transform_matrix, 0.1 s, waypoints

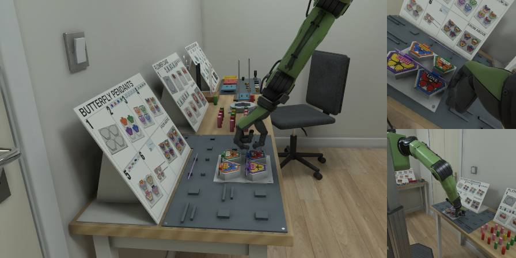R 210 -458 16, -3 14 -99, 91 -40 -8, 1, tips 18 35 106, 18 59 108, 7 44 74, -10 40 66. Base. Camera 658 392 421, -28 -90 -32, -95 31 -6
matrix: 0.412 0.911 -0.031 0.210 0.904 -0.404 0.137 -0.458 0.112 -0.085 -0.990 0.016; gripper: 0.001; thumb: 0.018 0.035 0.106; index: 0.018 0.059 0.108; middle: 0.007 0.044 0.074; ring: -0.010 0.040 0.066
base: 0.000 0.000 0.000

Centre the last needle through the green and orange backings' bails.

matrix: 0.411 0.911 -0.035 0.233 0.904 -0.402 0.142 -0.466 0.115 -0.090 -0.989 0.030; gripper: 0.003; thumb: 0.018 0.033 0.106; index: 0.018 0.060 0.108
